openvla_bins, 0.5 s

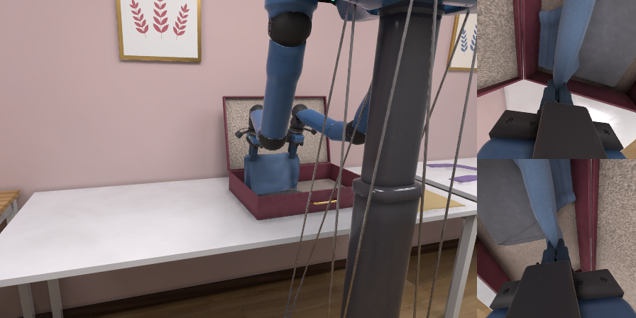R 258 -18 1561, -10 87 47, -30 -48 82, 8. L 65 -6 1499, -9 87 48, 29 49 -82, 12. Base. Camera 566, 2 -97 -25

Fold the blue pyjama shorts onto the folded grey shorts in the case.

137 139 105 128 128 128 16 136 139 105 128 128 128 17 128 128 128
